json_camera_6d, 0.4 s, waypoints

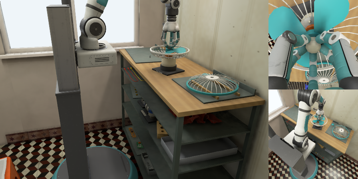R 228 -283 1387, 0 92 39, 81 23 -54, 27, tips 0 -22 146, 20 -7 146, 13 17 147, -13 17 146, -20 -7 146. Base. Camera 1359, 0 -92 -40
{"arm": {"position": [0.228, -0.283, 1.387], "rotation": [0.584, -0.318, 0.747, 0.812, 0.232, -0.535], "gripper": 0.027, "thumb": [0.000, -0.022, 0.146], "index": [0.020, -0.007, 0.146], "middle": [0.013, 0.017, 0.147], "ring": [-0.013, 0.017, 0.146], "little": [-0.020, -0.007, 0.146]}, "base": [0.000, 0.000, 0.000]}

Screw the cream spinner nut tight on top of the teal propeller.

{"arm": {"position": [0.228, -0.284, 1.387], "rotation": [0.995, -0.040, 0.091, 0.099, 0.392, -0.915], "gripper": 0.012, "thumb": [0.000, -0.007, 0.139], "index": [0.000, 0.000, 0.134], "middle": [-0.003, 0.000, 0.134], "ring": [0.000, 0.000, 0.134], "little": [0.000, -0.001, 0.134]}, "base": [0.000, 0.000, 0.000]}
